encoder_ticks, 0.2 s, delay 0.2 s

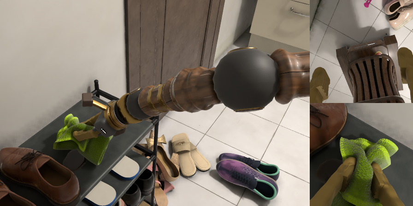R joints 88 5 -44 67 -27 30 -109, 615 -554 599, 69 -33 -64, -43 -90 0, 16. L joints 118 -11 36 90 -45 -39 65, 430 -16 660, -1 0 -100, 0 -100 0, 100. Torso joints 201. Camera 569 50 1203, -18 -74 -65, -98 20 4
3044,2109,1546,2805,1740,2391,813,16,3385,1920,2453,3072,1531,1603,2791,100,201

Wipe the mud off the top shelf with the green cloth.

3046,2096,1547,2807,1739,2394,811,8,3385,1920,2453,3072,1531,1603,2791,100,201
